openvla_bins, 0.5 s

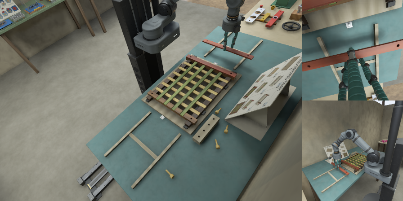R 511 -364 1174, 19 59 79, -94 -11 31, 43. Base. Camera 869, -18 -60 -78

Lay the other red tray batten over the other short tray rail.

63 186 99 128 128 127 67 128 128 128
